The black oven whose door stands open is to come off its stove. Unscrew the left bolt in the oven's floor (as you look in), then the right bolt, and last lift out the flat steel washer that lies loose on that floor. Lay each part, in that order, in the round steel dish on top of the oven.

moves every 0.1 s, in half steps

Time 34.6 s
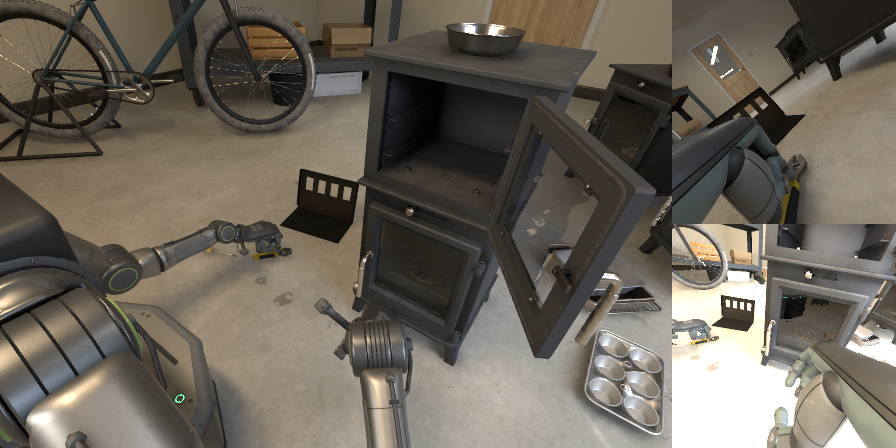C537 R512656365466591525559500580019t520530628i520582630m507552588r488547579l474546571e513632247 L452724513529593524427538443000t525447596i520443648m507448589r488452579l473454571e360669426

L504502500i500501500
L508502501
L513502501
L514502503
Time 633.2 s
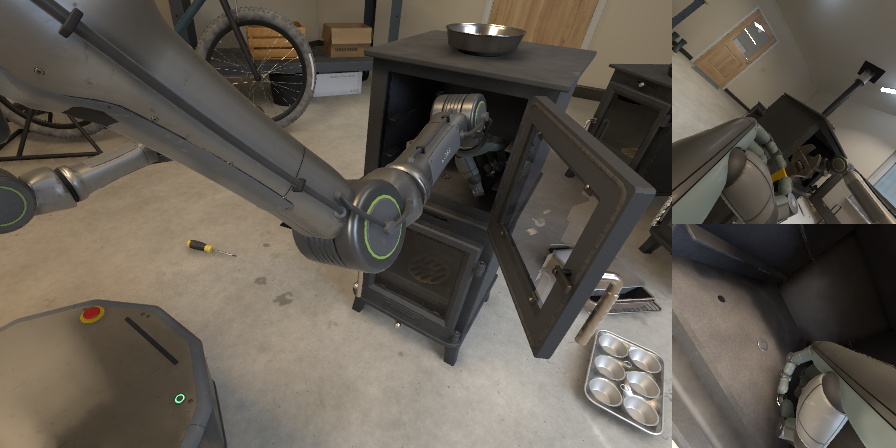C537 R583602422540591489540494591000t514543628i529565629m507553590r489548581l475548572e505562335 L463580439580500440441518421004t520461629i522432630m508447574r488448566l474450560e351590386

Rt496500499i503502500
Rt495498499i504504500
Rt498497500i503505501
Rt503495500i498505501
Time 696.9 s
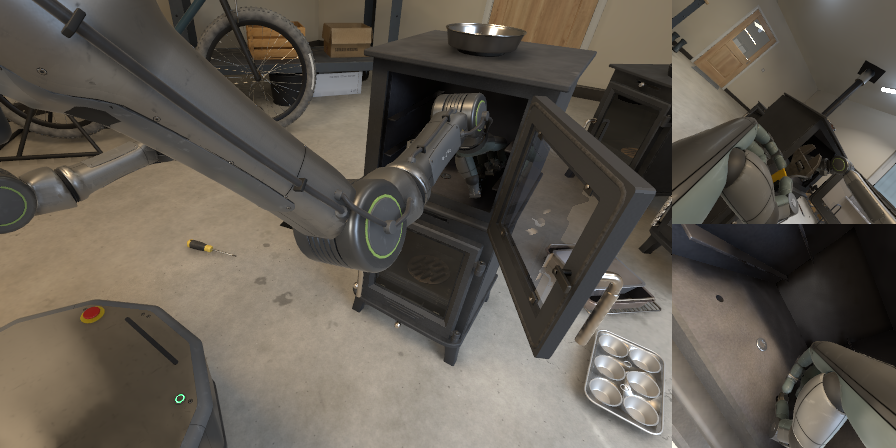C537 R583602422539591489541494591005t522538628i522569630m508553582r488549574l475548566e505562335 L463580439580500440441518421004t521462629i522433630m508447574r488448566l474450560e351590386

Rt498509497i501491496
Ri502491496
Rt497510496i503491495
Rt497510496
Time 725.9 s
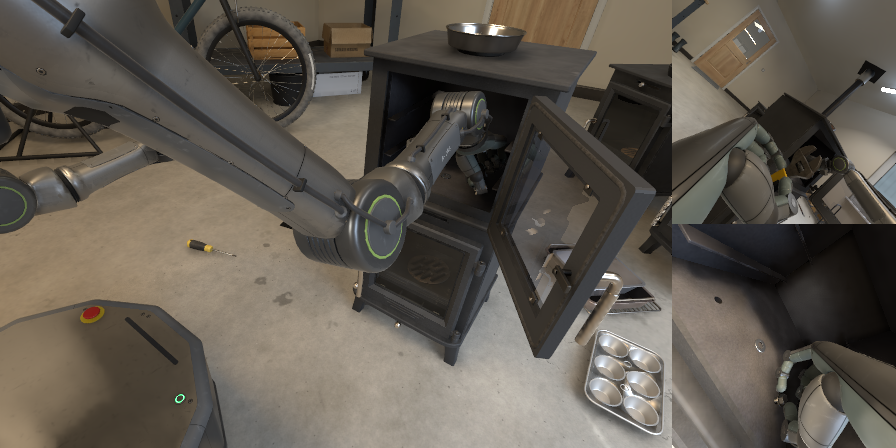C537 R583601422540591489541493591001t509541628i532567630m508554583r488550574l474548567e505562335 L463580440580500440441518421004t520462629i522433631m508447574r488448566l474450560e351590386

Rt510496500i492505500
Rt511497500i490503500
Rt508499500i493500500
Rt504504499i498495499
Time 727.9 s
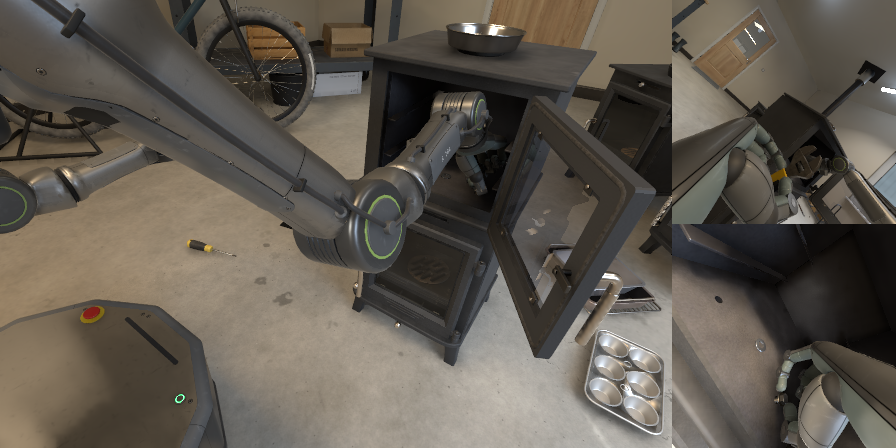C537 R583602422540591489541493591002t509540628i532568630m508554583r488550574l474548567e505562335 L463580440580500440441517421004t520462629i522433631m508447574r488448566l474450560e351590386

Rt511496500i490504500
Rt510498500
Rt506501499i496497499
Rt503507498i500492498
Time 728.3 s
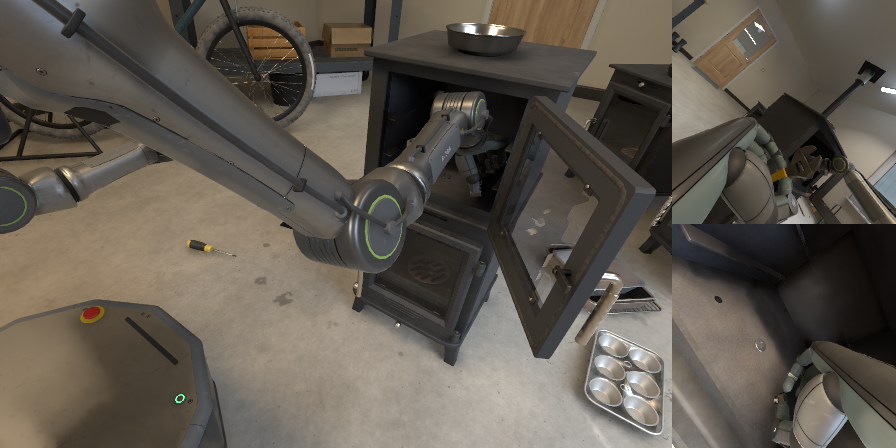C537 R583601422540591489541493591007t521537628i522571630m508554583r488550574l474548567e505562335 L463580440580500440441518421004t520462629i522433631m508447574r488448566l474450560e351590386

Rt501511497i501489497
Rt499510498i502491497
Rt498508497
Rt498509496i502492496
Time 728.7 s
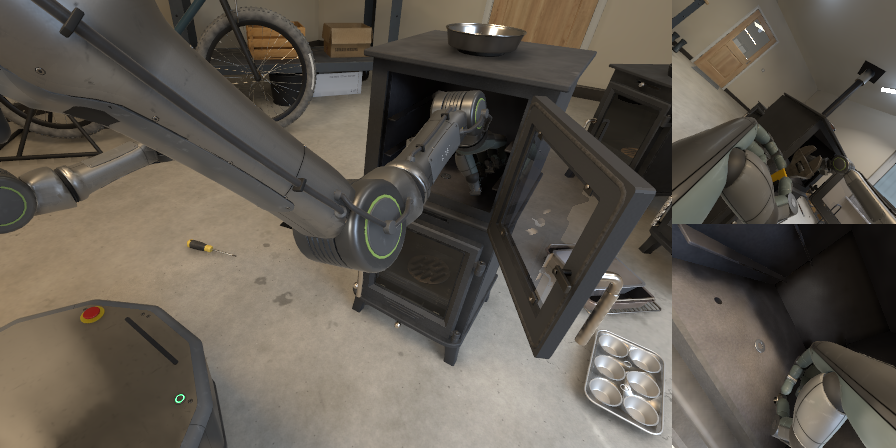C537 R583601423540591489541493591001t521541628i523567630m508554583r488550574l474548567e505562335 L463580439580500440441518421004t520462629i522433631m508447574r488448566l474450560e351590386

Rt497509496 Lt504476487
Rt497509496i502492496
Rt496510496i502491496
Rt497510496i502491496
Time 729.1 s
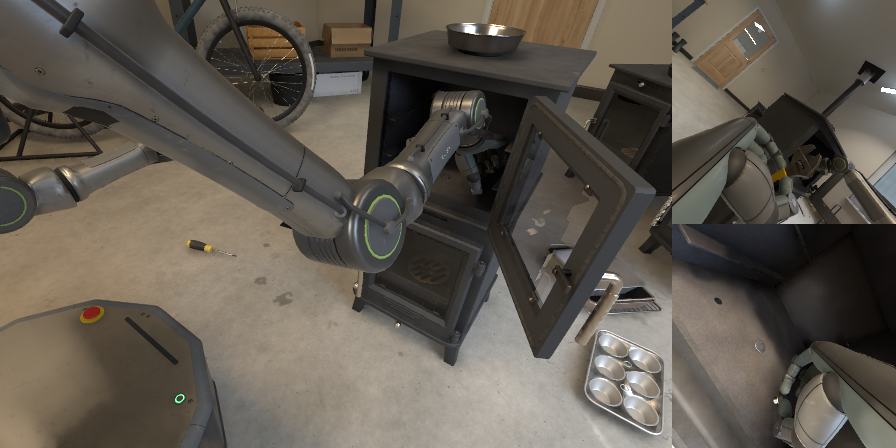C537 R583601423540591489541493591000t518542628i525566630m508554583r488550574l474548567e505562335 L463580439580500440441518421004t521462629i522433630m508447574r488448566l474450560e351590386

Rt498511496i501491496
Rt500511497i500491496
Rt496502500i502499500
Rt495499499i503502500
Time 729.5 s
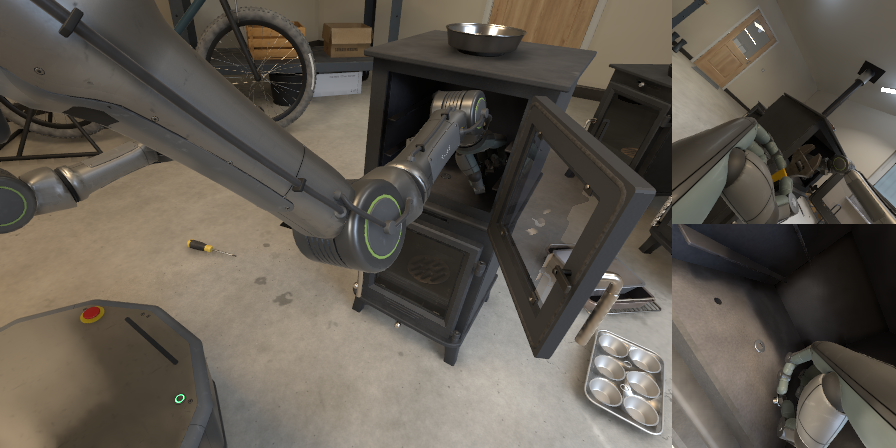C537 R583601423540591489541493591000t513543628i529564630m508554583r488550574l474548567e505562335 L463580439580500440441518421004t521462629i522433630m508447574r488448566l474450560e351590386

Rt495498499i504504500
Rt499496500i502505501
Rt505496500i497506501
Rt510496500i491505500
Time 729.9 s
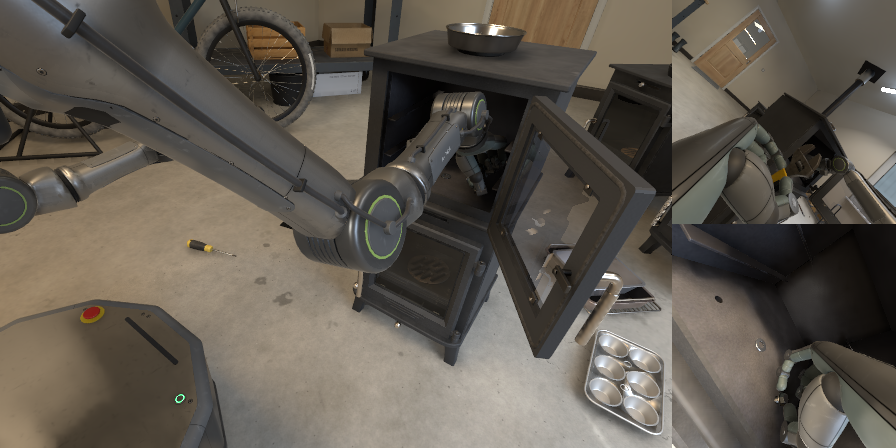C537 R583602422540591489541493591004t511540628i531569630m508554583r488550574l474548567e505562335 L463580440580500440441518421004t521462629i522433630m508447574r488448566l474450560e351590386

Rt511497500i490503500
Rt508500500i494499500
Rt503505499i498494499
Rt501510497i501490497
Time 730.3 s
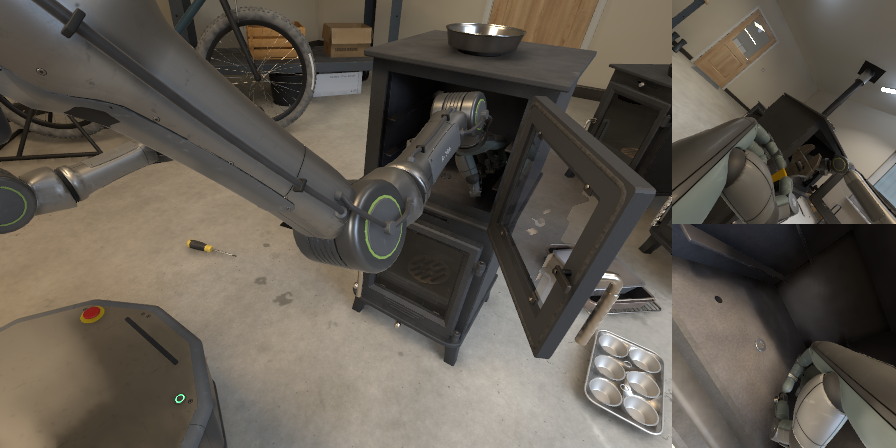C537 R583601422540591489541493591005t522539628i522570630m508554583r488550574l474548567e505562335 L463580440580500440441518421004t521462629i522433630m508447574r488448566l474450560e351590386

Rt500511497i501490497
Rt499510497
Rt498510496i502491496
Rt498511495
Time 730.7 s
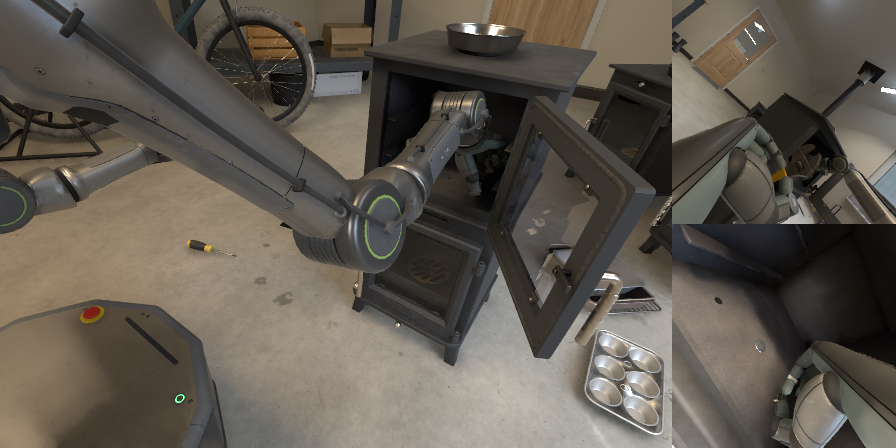C537 R583601423540591489541493591004t521539629i522568630m508554583r488550574l474548567e505562335 L463580439580500440441518421004t521462629i522433630m508447574r488448566l474450560e351590386

Rt497511495i503491495
Rt497512495i503490496
Rt497512495i503490496
Rt498511496i502490496
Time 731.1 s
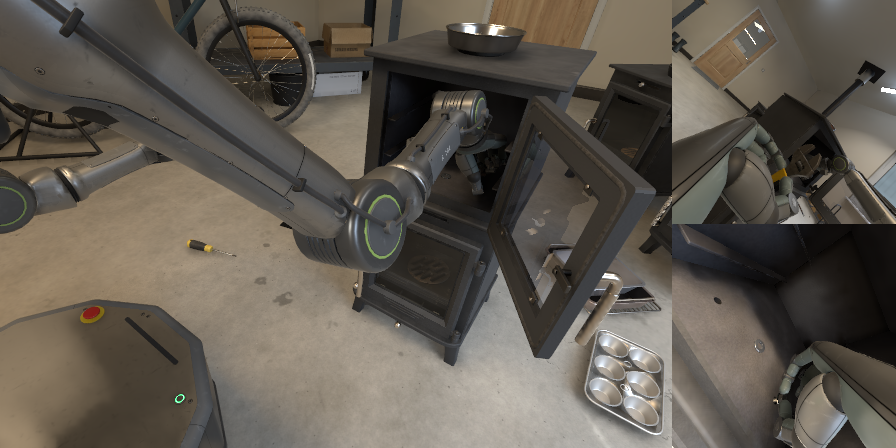C537 R583601423540591489541493591001t517541628i526566630m508554583r488550574l474548567e505562335 L463580439580500440441518421004t521462629i522433630m508447574r488448566l474450560e351590386

Rt498512496
Rt500512496i499491496
Rt500507497i499495497
Rt498501498i502501499
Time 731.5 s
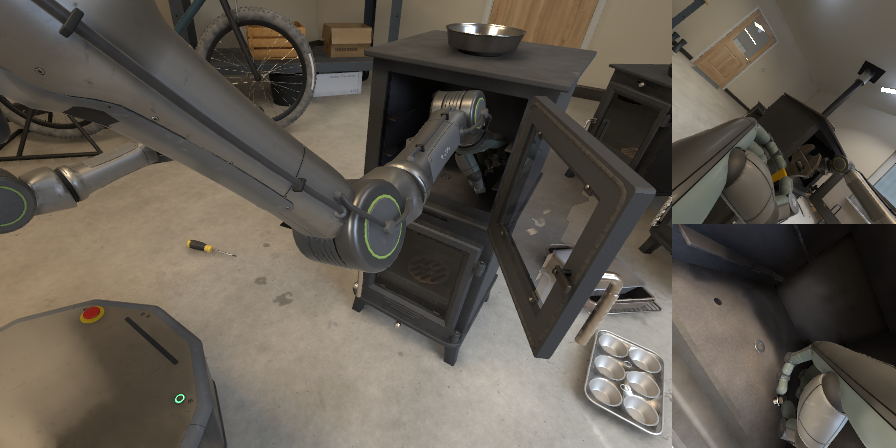C537 R583601423540591489541493591000t513543629i530563630m508554583r488550574l474548567e505562335 L463580440580500440441518421004t521462629i522433630m508447574r488448566l474450560e351590386

Rt496498499i504504500
Rt497497500i502505501
Rt502495500i498506501
Rt508496500i493505501
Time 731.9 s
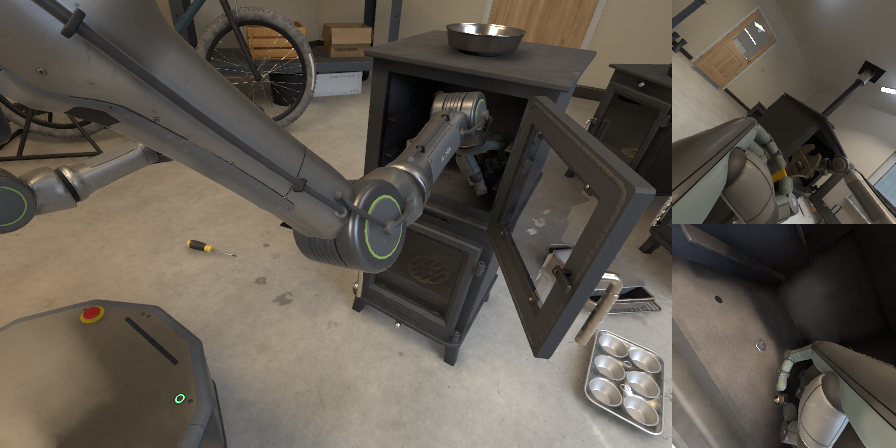C537 R583602422540591489541493591003t510540628i532569630m508554583r488550574l474548567e505562335 L463580440580500440441518421004t521462629i522433630m508447574r488448566l474450560e351590386

Rt510497500i491504500
Rt499500500i501500500
Rt501500500i499502500m500499503r500499502l500499501
Rt503500500i497503500m500498505r500498504l500498504
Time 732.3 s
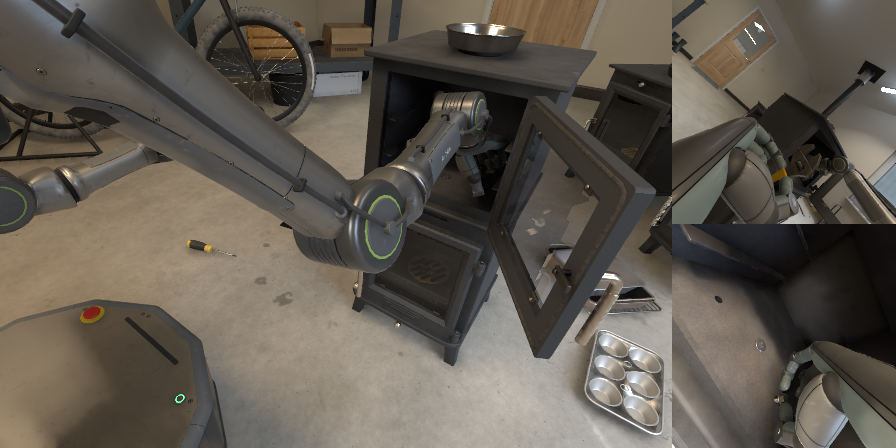C537 R583601422540591489541493591007t515538628i527572630m508553584r488549574l474548567e505562335 L463580440580500440441518421004t521462629i522433630m508447574r488448566l474450560e351590386

Rr500498504
Ri497501500r500500502l501500502
R498494499i498500500r500500501
Rl501500500
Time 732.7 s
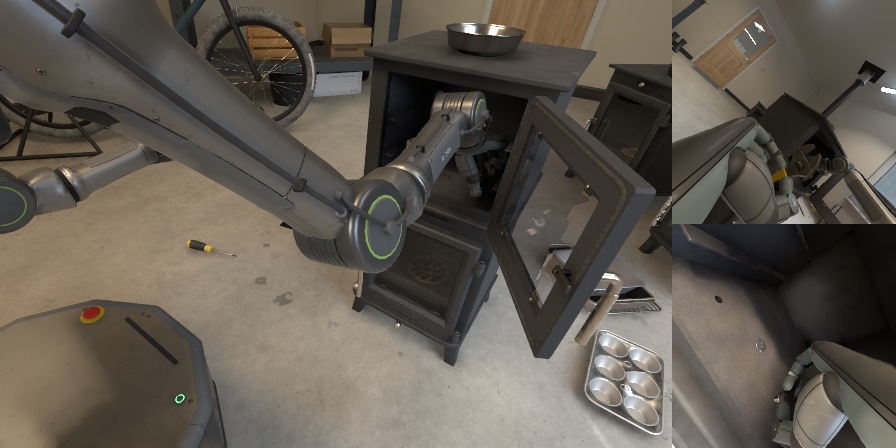C537 R583601422540591489541493591008t520537628i522574630m508552588r488548578l475547571e505562335 L463580440580500440441518421004t521462629i522433630m508447574r488448566l474450560e351590386

hold
hold
hold
Rt500503500i500496500
Rt500504500i500495500
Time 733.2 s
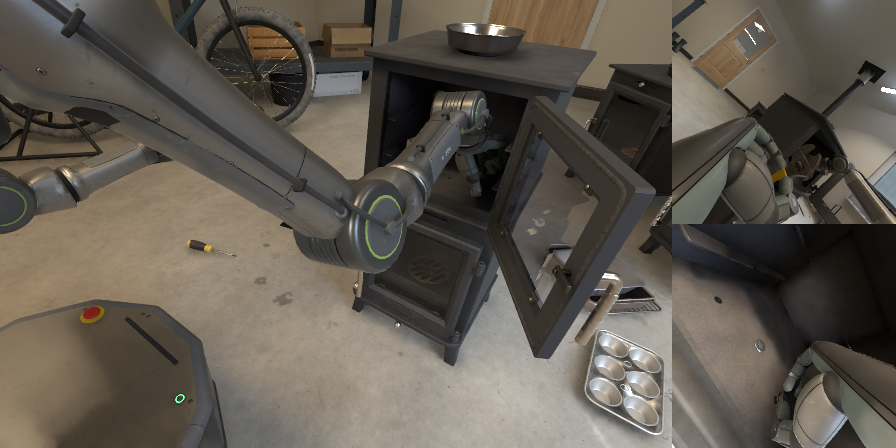C537 R583601422540591489541493591005t520539628i521573630m508552588r488548578l475546571e505562335 L463580440580500440441518421004t521462629i522433630m508447574r488448566l474450560e351590386

Rt500504500i500495500
Rt500498500i501494500
Ri501494500
Ri500497500 Lt502476486
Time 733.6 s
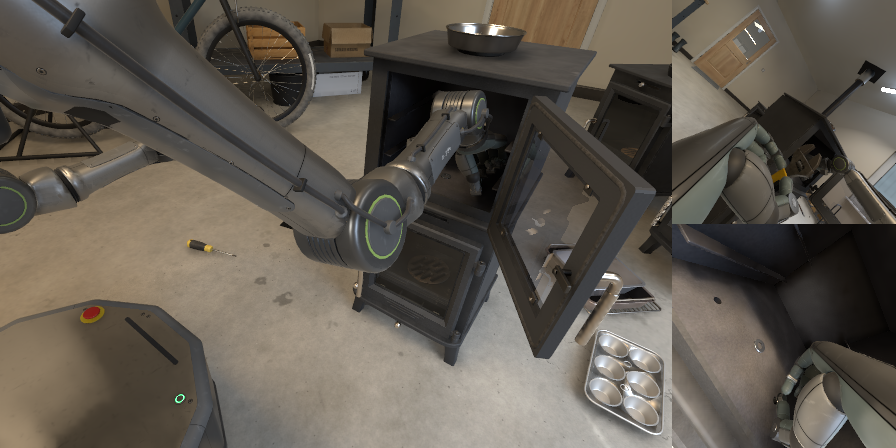C537 R583601423540591489541493591003t520538628i522567631m508552588r488548578l475546571e505562335 L463580440580500440441518421004t521462629i522433630m508447574r488448566l474450560e351590386

Rt500503499i500498498m500500499
Rt501506498i501496496m500500497r500501497l500500497
Rt501508497i501494495m500500496r500500496l501500497
Rt501504498i501495497m500500496l501500497
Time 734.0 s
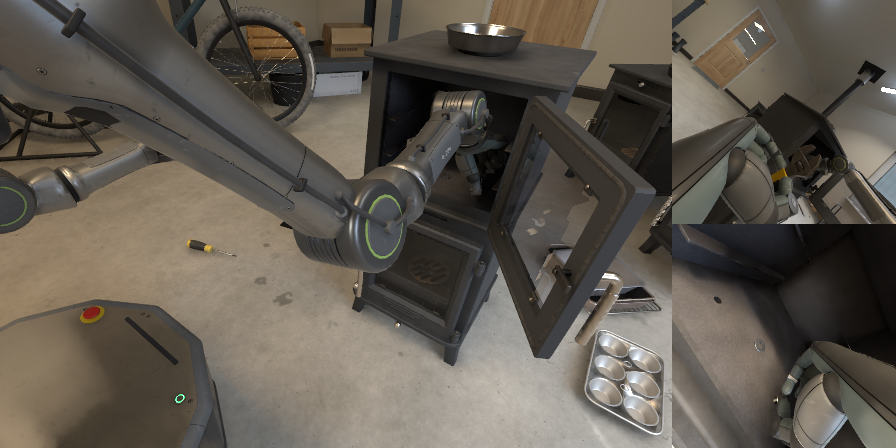C537 R583601422540591489541493591001t521541627i522567630m508552585r488548575l475546568e505562335 L463580440580500440441518421004t521462629i522433630m508447574r488448566l474450560e351590386

Rt501505498i501493497m500500496r500500497l501501497
Rt501506498m500500496r500500497l501501497
Rm500500496r500500497l500501497
Rm500500496r500501497l500500497
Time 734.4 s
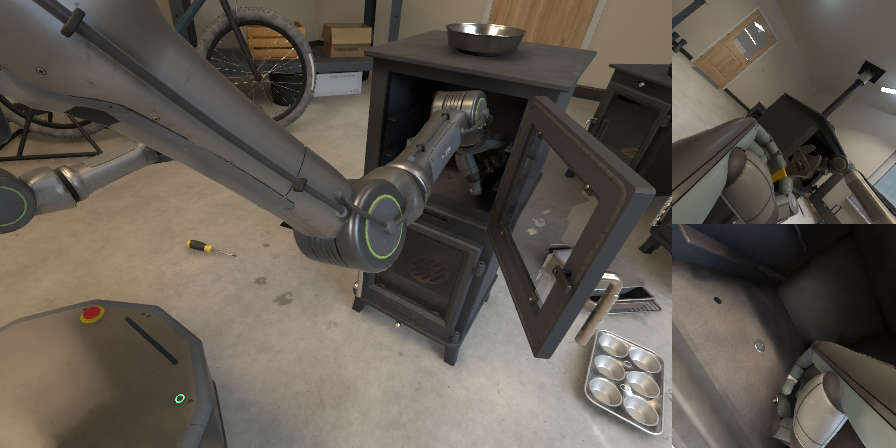C537 R583601423540591489541493591001t521541627i522567630m508552580r488548572l475548565e505562335 L463580440580500440441518421004t521462629i522433630m508447574r488448566l474450560e351590386

Rm500500496r500501497
Rm500500497r500501497l500501497
Rm500501497r500501497
hold
Rm500502499r499502499l500501499
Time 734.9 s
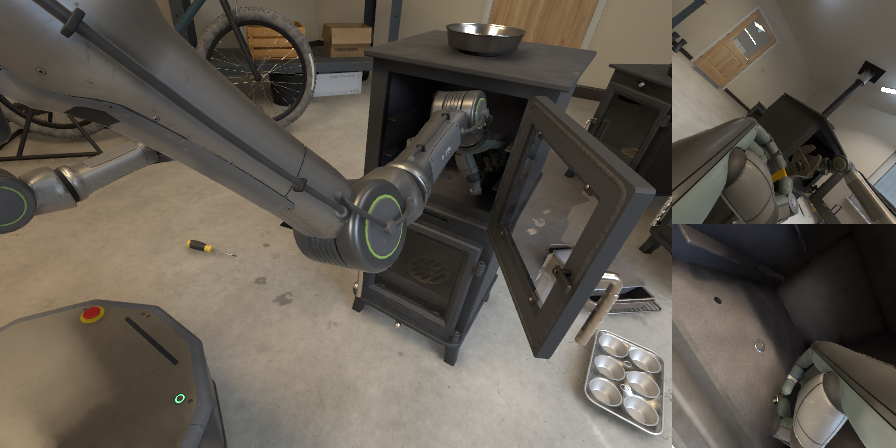C537 R583601422540591489541493591002t521541627i522567630m508553575r488550567l474549561e505562335 L463580440580500440441518421004t521462629i522433630m508447574r488448566l474450560e351590386

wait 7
Rt501503498i501497498m500500501r500500501l500500501
Rt500497500i500504500m500500503r500499502l500499502
Rt500496500i500505500r500499503l501499503
Rm500500503r500499503
R497496501500500500500t501498500i499502500m500500503r500500503l501500502
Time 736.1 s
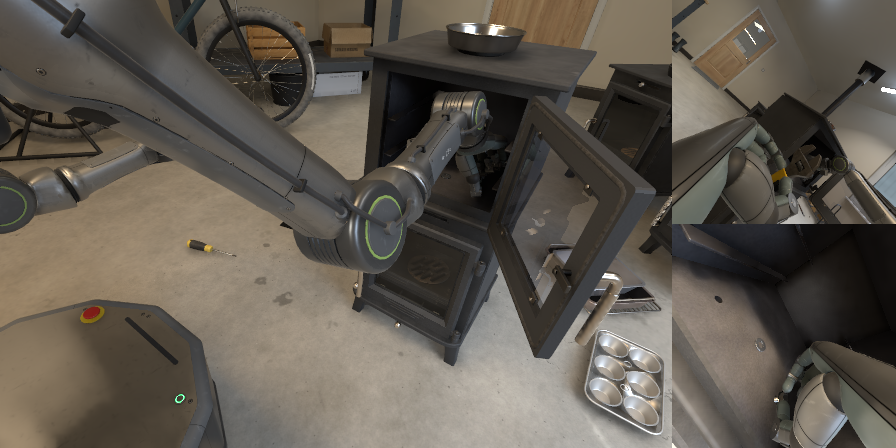C537 R583601422540591489541493591007t521538627i522572630m508554578r488549570l474548564e505562335 L463580439580500440441517421004t521462629i522433630m508447574r488448566l474450560e351590386

hold
Rt501501500i500499500m500500502r500500502l500500501
Rt501503499i501495499l500500501
Rt500508498i501491498m500500501
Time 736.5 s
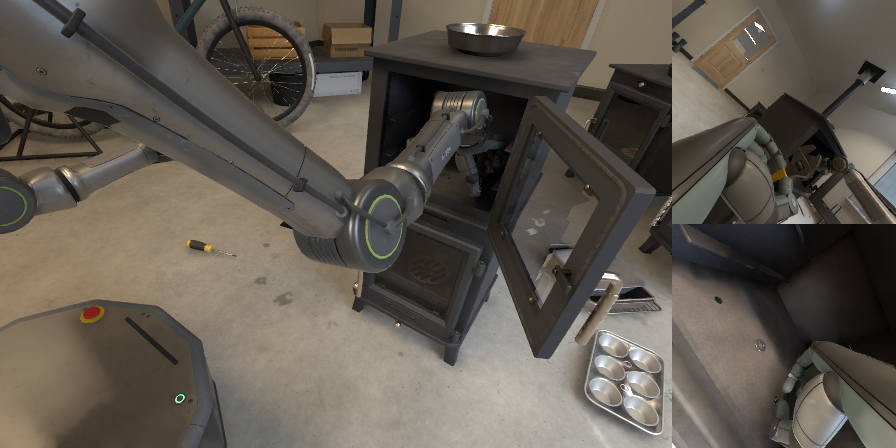C537 R583601422540591489541494591005t522539627i522569629m508554581r488549573l474548565e505562335 L463580440580500440441518421004t521462629i522433630m508447574r488448566l474450560e351590386

Rt501511497i502489497m500500501r500500501
Rt498509498l501500501
Ri502491496m500500501
hold
Rt497509496i502491495r500500501
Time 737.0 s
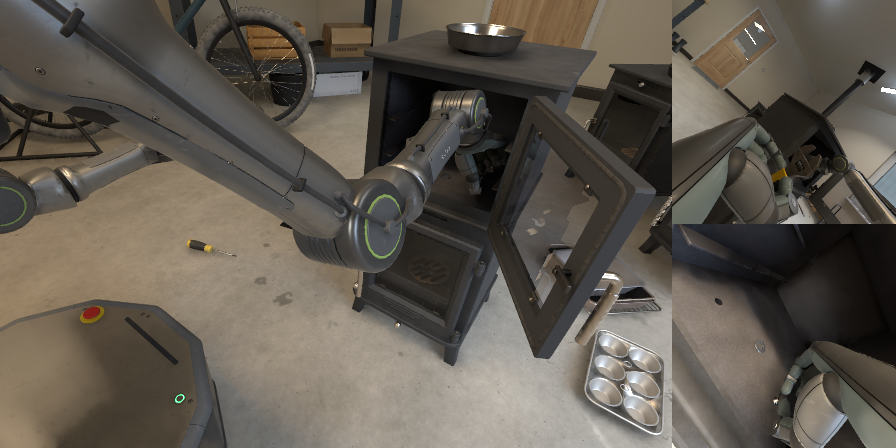C537 R582601423540591489541493591001t521541628i523567631m508554582r488549574l475548566e505562335 L463580440580500440441518421004t521462629i522433630m508447574r488448566l474450560e351590386

Rt497510496i503491495m500500501
Rt496511496i503490496
Rt496511496
Rt497512497i500491496
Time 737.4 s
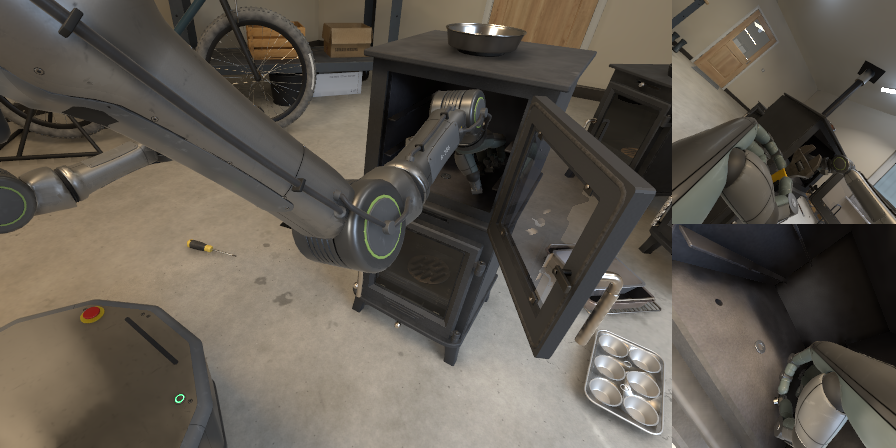C537 R582601423540591489541493591000t516542628i528565631m508554583r488549574l475548567e505562335 L463580439580500440441518421004t521462629i522433630m508447574r488448566l474450560e351590386

Ri498491495
Rt496503499i503499499
Rt495500499i504502500
Rt495499498i504503500
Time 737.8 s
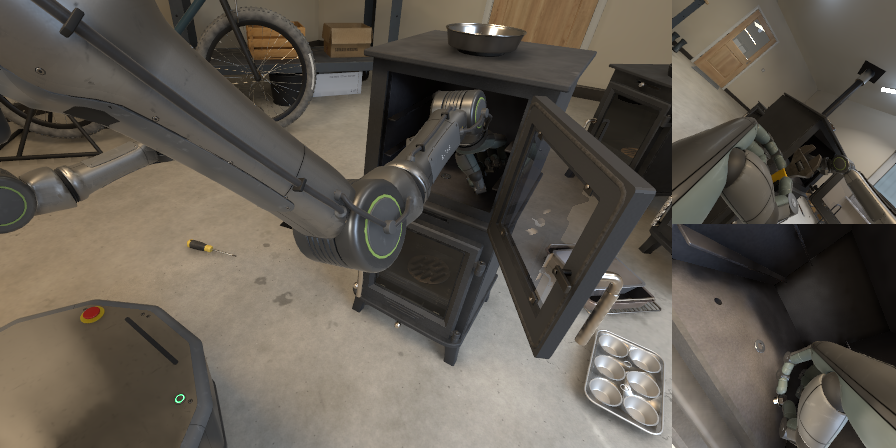C537 R583601423540591489541493591000t511544628i531563629m508554583r488549575l475548567e505562335 L463580440580500440441517421004t521462629i522433630m508447574r488448566l474450560e351590386

Rt500496499i501505501
Rt506495500i495507501
Rt511495500i490506500
Rt511497500i490504500
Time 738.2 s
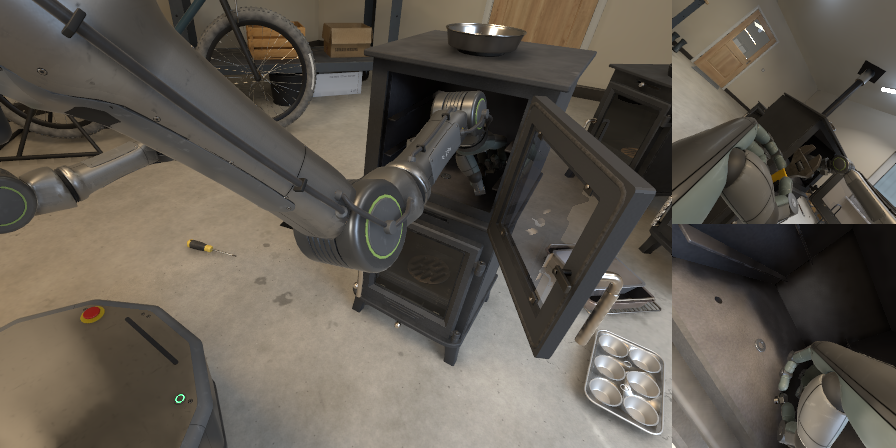C537 R583601422540591489541494591006t515539627i527571630m508554583r488549575l475548567e505562335 L463580440580500440441518421004t521462629i522433630m508447574r488448566l474450560e351590386

Rt507500499i495498499
Rt503506498i499493498
Rt501510497i501489497
Rt499510498i502490497
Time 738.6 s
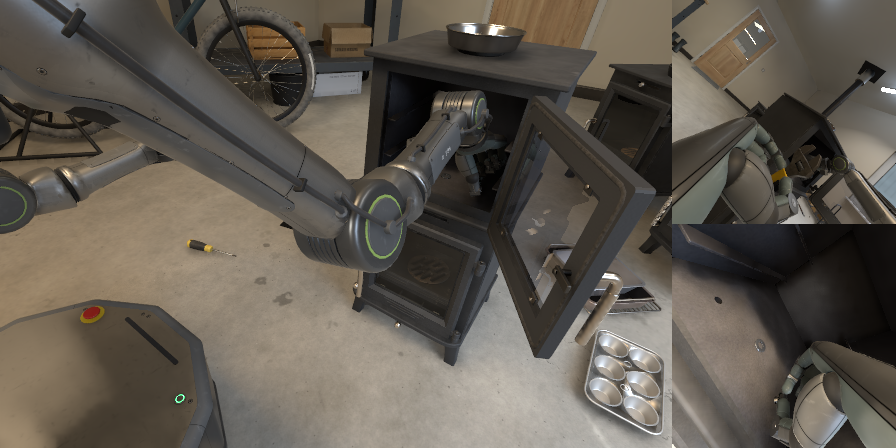C537 R583601422540591489541493591003t522540626i522568629m508554583r488549575l475548567e505562335 L463580440580500440441518421004t521462629i522433630m508447574r488448566l474450560e351590386

hold
Rt498509497i502491496
Rt497509496
Rt496510496i502490495
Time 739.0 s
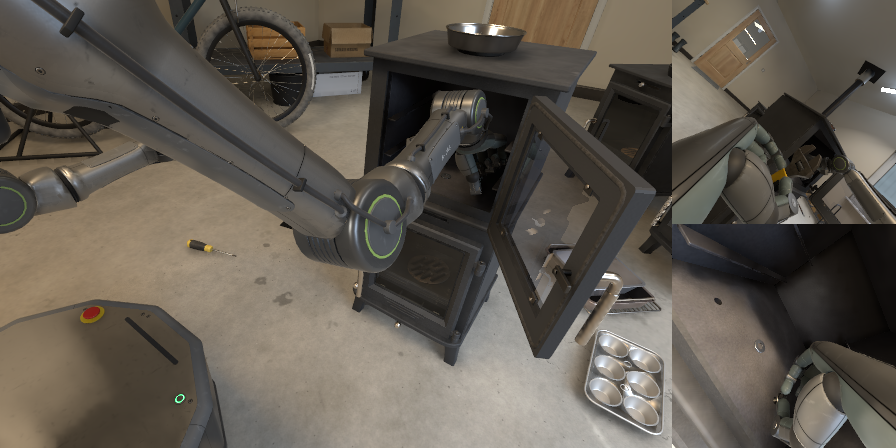C537 R583601423540591489541493591002t521541628i523568631m508554583r488549575l475548567e505562335 L463580439580500440441518421004t521462629i522433630m508447574r488448566l474450560e351590386

R501500498t496511496i503490495
hold
Rt498512495i501490495
Rt499512495i499490496l500500501
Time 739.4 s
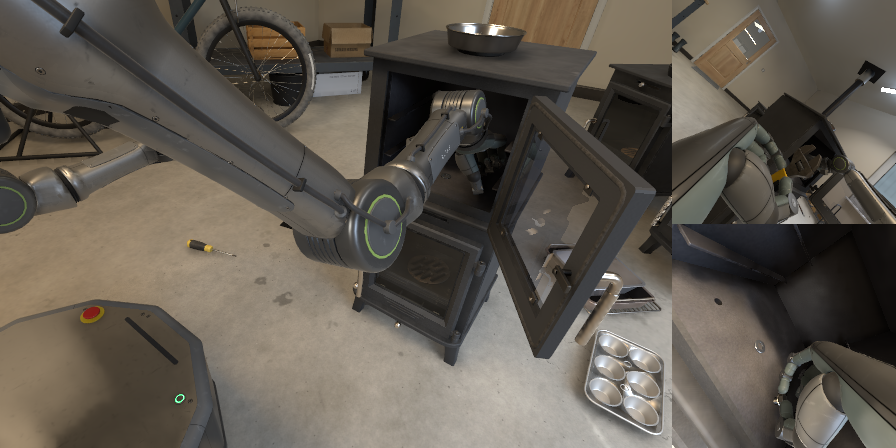C537 R583601423540591489541493591000t515542629i528565630m508554583r488549575l475548567e505562335 L463580440580500440441518421004t521462629i522433630m508447574r488448566l474450560e351590386

Rt495504499i502498500
R501500498t495501499i503501500
Rt494500499i503503500
Rt498497499i502504500
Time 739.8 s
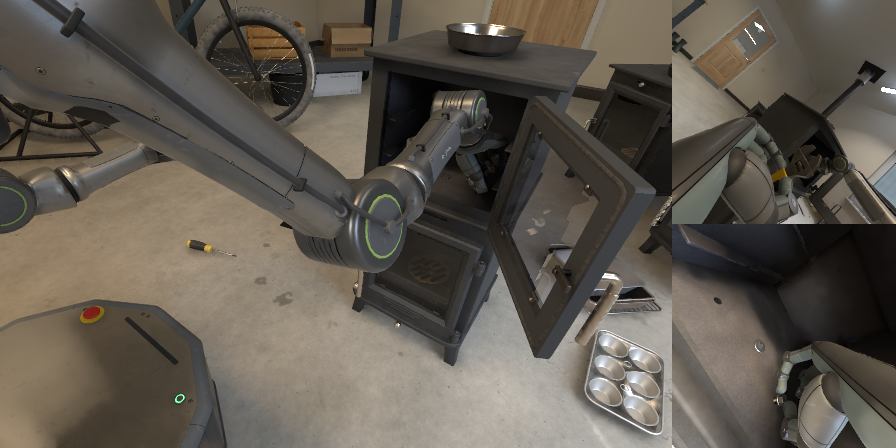C537 R583601422540591489541493591000t509543628i532564629m508554583r488549575l474548567e505562335 L463580440580500440441518421004t521462629i522433630m508447574r488448566l474450560e351590386

Rt504495499i498506501
Rt510495500i492506501
Rt512496500i489505500
Rt509499500i493501500
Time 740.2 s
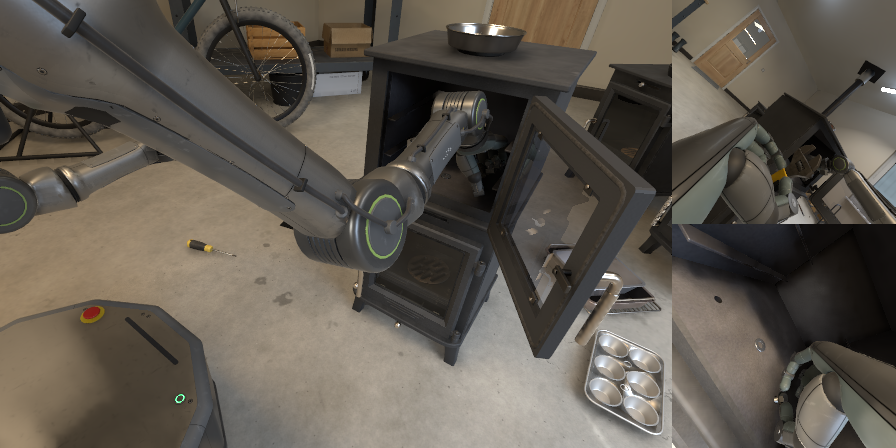C537 R583601422540591489541494591007t518538627i525572630m508554583r488549575l474548567e505562335 L463580439580500440441518421004t521462629i522433630m508447574r488448566l474450560e351590386

Rt504504499i497495499
Rt502509498i501490498
Rt500511497i501489497
Rt499508498i502491497
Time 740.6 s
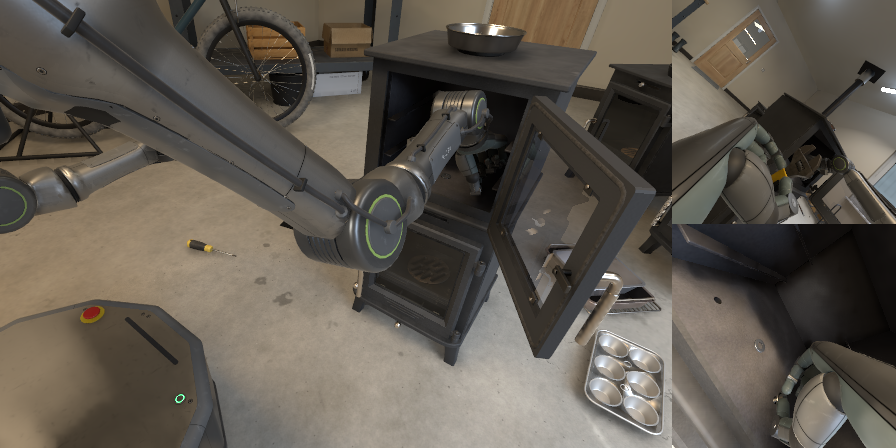C537 R583601422540591489541493591002t522541627i522567630m508554583r488549575l474548567e505562335 L463580439580500440441518421004t521462629i522433630m508447574r488448566l474450560e351590386

Rt498509497
Rt497509496
Rt497510496i502491495
Rt497510496i503491495
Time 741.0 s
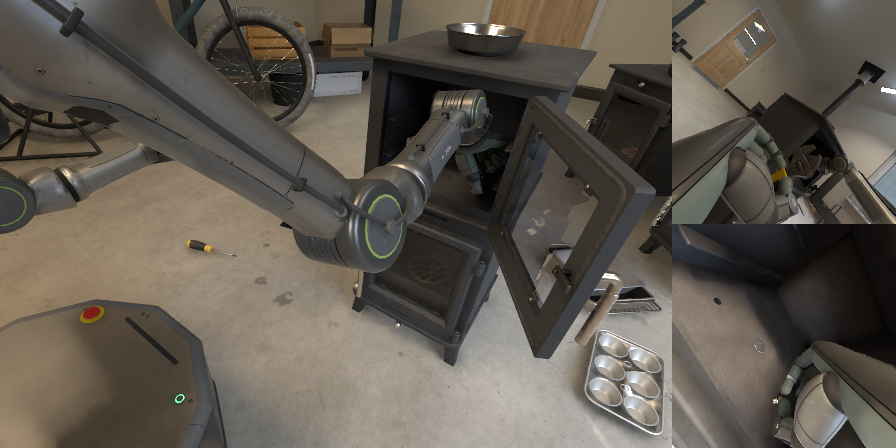C537 R583601422540591489541493591001t519542627i523567631m508554583r488549575l474548567e505562335 L463580439580500440441518421004t521462629i522433630m508447574r488448566l474450560e351590386

Rt498510496i503490495
Rt498511497
Ri500490496
Rt500512496
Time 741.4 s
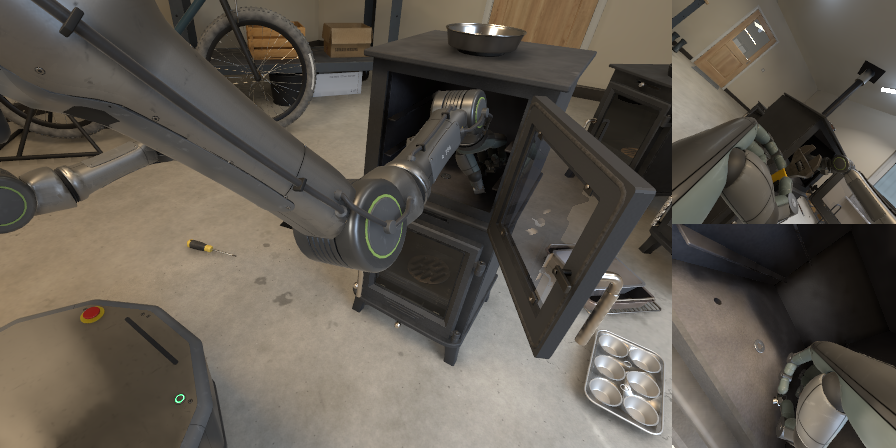C537 R583601422540591489541493591000t514543628i529565630m508554583r488549575l474548567e505562335 L463580439580500440441518421004t521462629i522433630m508447574r488448566l474450560e351590386

Rt496502499i503499500
Rt494500498i503503500
Rt496499499
Rt501495500i500506501
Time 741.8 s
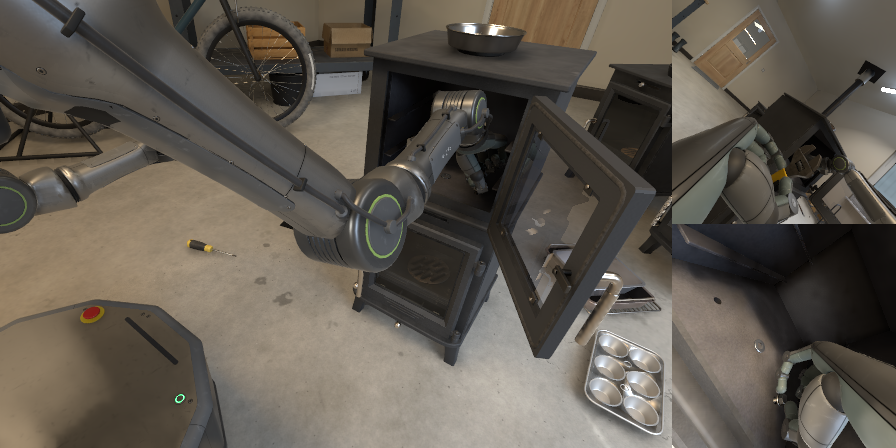C537 R583601423540591489541493591000t508543627i532565629m508554583r488549575l474548567e505562335 L463580440580500440441518421004t521462629i522433630m508447574r488448566l474450560e351590386

Rt508495500i495507501
Rt511495500i490506501
Rt510498500i491503500
Rt506501499i495498499
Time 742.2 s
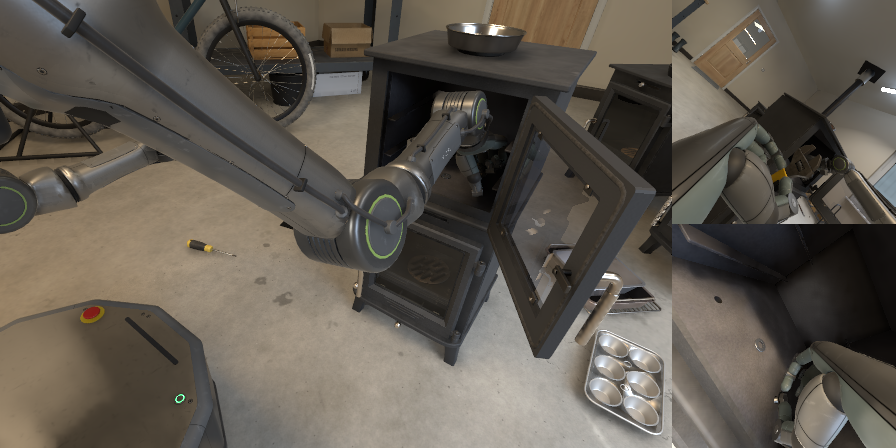C537 R583601422540591489541494591007t519538627i523572630m508554583r488549575l474548567e505562335 L463580440580500440441518421004t521462629i522433630m508447574r488448566l474450560e351590386

Rt503507498i500492498
Rt501511497i501489497
Rt498509498i501490497
Rt498509497
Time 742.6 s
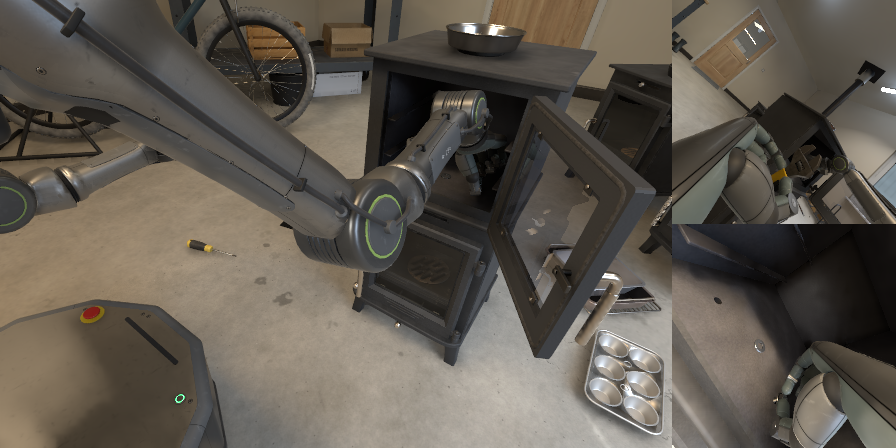C537 R583601423540591489541493591002t522540628i522568630m508554583r488549575l474548567e505562335 L463580439580500440441518421004t521462629i522433630m508447574r488448566l474450560e351590386

Rt498509496i502491496
Rt498510495i503491495
Rt497510495
Rt496511496i503490496
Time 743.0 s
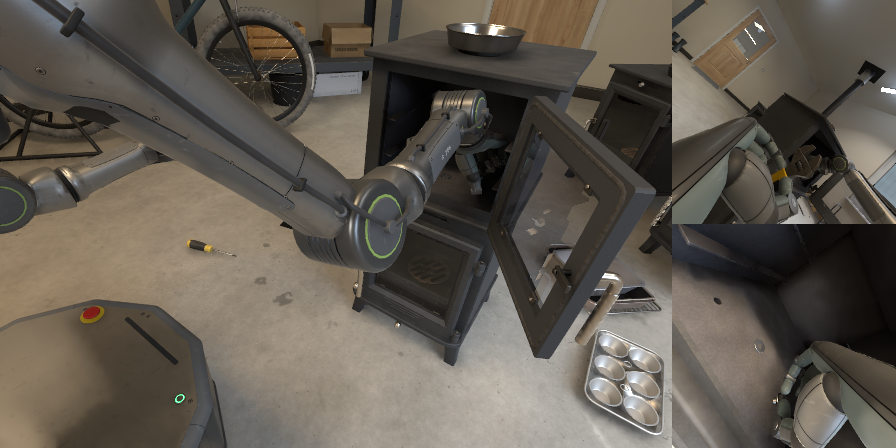C537 R583601423540591489541493591002t519541628i524567630m508554583r488549575l474548567e505562335 L463580439580500440441518421004t521462629i522433630m508447574r488448566l474450560e351590386

Rt497512496i502490496
Ri501490496
Rt500512495
Rt496503499i502499500
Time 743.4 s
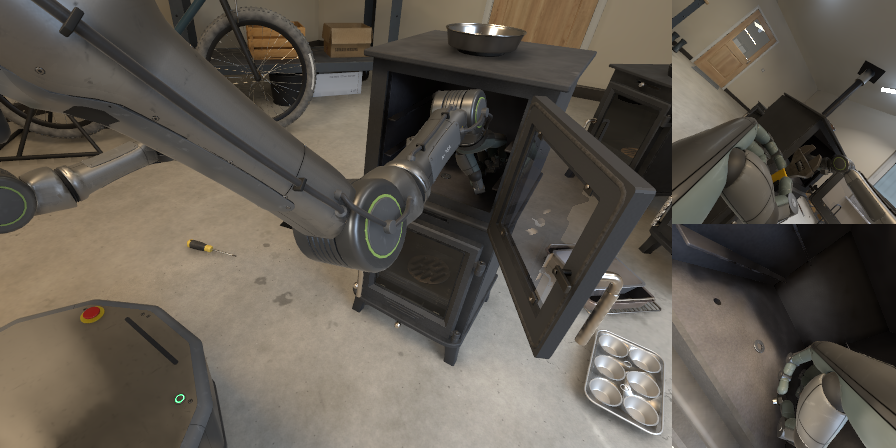C537 R583601423540591489541493591000t514543629i529564630m508554583r488549575l474548567e505562335 L463580439580500440441518421004t521462629i522433630m508447574r488448566l474450560e351590386

Rt495501499i504501500
Rt495499499i504503500
Rt499497499i502505500
Rt505495499i497507501
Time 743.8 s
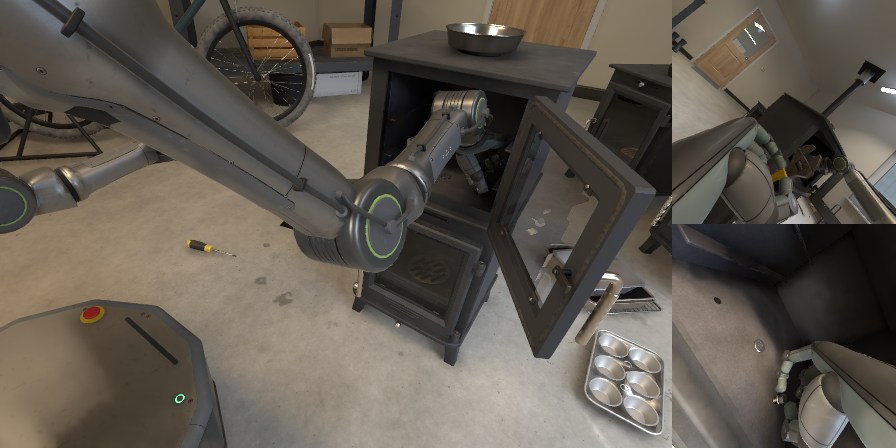C537 R583601422540591489541493591000t509542627i533566629m508554583r488549575l474548567e505562335 L463580439580500440441518421004t521462629i522433630m508447574r488448566l474450560e351590386

Rt510495500i491506501
Rt512496500i490504500
Rt508499500i493499500
Rt504505499i498494499
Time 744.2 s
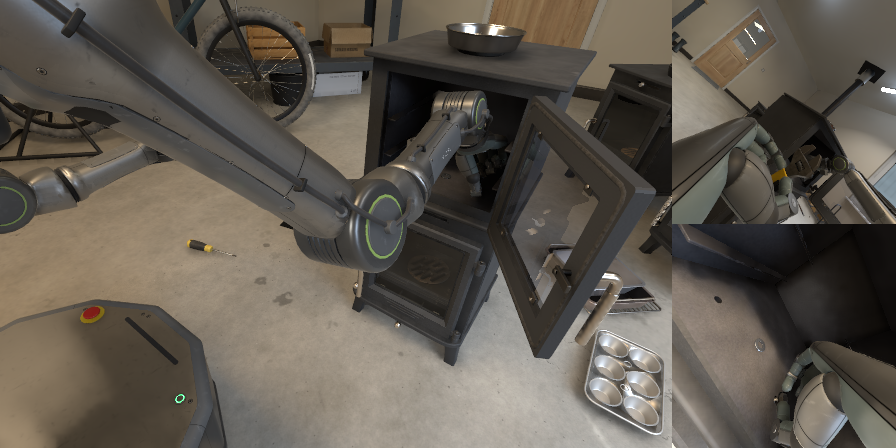C537 R583601422540591489541494591008t521537627i522572630m508554583r488549575l474548567e505562335 L463580439580500440441518421004t521462629i522433630m508447574r488448566l474450560e351590386

Rt501510497i501489497
Rt501511497i502489497
Rt498509497
Ri502491496
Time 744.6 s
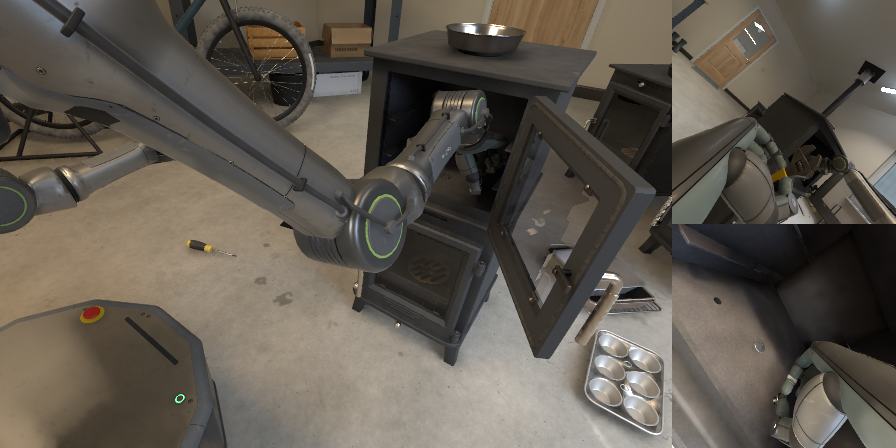C537 R583601423540591489541493591002t522540628i522567631m508554583r488549575l474548567e505562335 L463580439580500440441518421004t521462629i522433630m508447574r488448566l474450560e351590386

Rt497510496
Rt497510495i503491495
Rt496511495
Rt496512495i502490495
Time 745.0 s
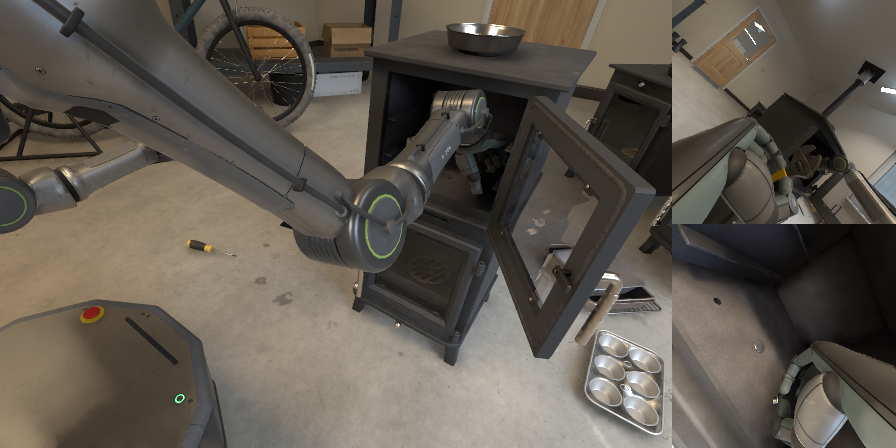C537 R583601423540591489541493591002t518541628i526567630m508554583r488549575l474548567e505562335 L463580439580500440441518421004t521462629i522433630m508447574r488448566l474450560e351590386

hold
Rt499513496i500490496
hold
Rt500508497i500495498
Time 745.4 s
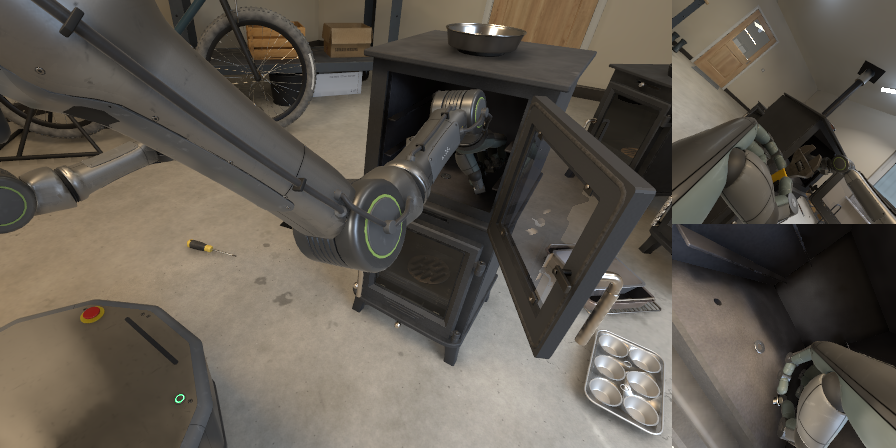C537 R583601423540591489541493591000t513543629i530564630m508554583r488549575l474548567e505562335 L463580439580500440441518421004t521462629i522433630m508447574r488448566l474450560e351590386

Rt497502498i502500500
Rt494499498i503503500
Rt497498499i503504501 Lt501476487
Rt503495500i499506501
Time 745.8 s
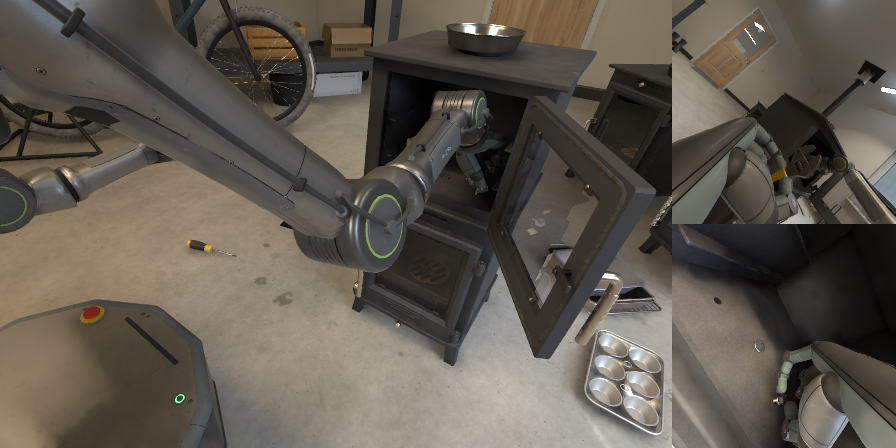C537 R583601423540591489541493591000t508543627i532565629m508554583r488549575l474548567e505562335 L463580440580500440441517421004t521462629i522433630m508447574r488448566l474450560e351590386

Rt509495500i494507501
Rt510496500i490505500
Rt499501500i501500500
Rt501500501i500501500m500499503r500499502l500500501
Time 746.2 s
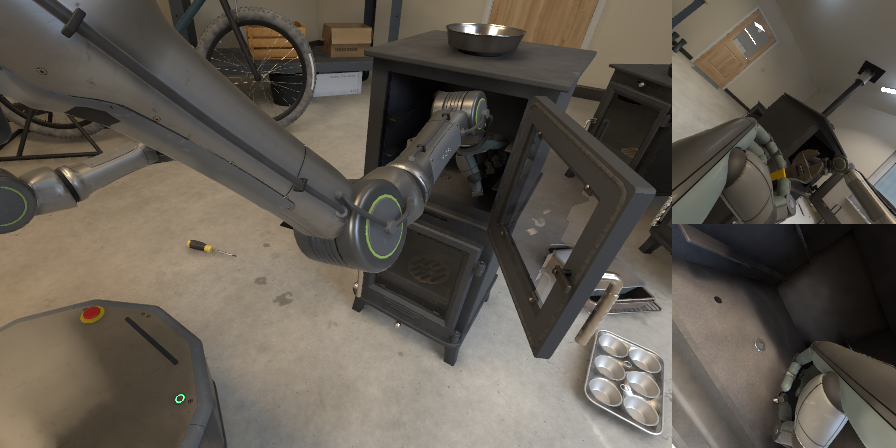C537 R583601422540591489541494591007t517538627i525572630m508554583r488549575l474548567e505562335 L463580439580500440441518421004t518461628i522433631m508447574r488448566l474450560e351590386

Rt503499501i496502500m499499505r500500502l501498503
Rt506499500m499498505r500500502l501498503
Rr500500502
R498498499t501500500l500500501
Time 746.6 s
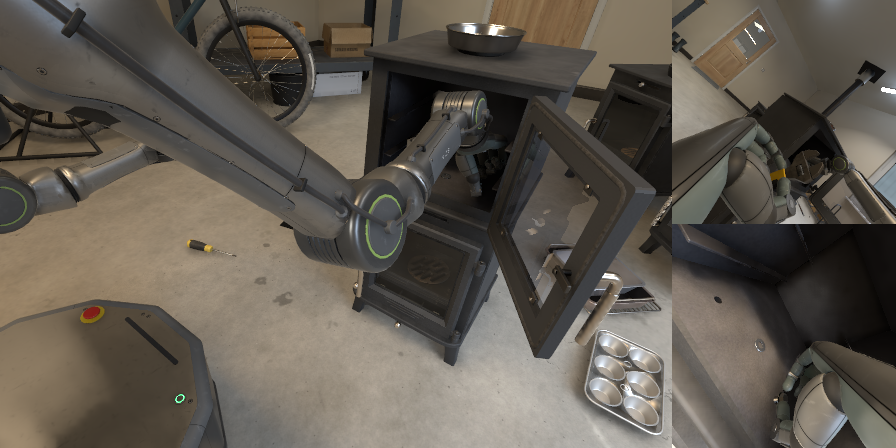C537 R583601422540591489541493591007t521538628i522574630m507551589r488549578l475546571e505562335 L463580439580500440441518421004t518461628i522433631m508447574r488448566l474450560e351590386

Ri499500499r500499501
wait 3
Rt500504500i500497501
Rt500505500i500495501 Lt505476487
Ri501495500
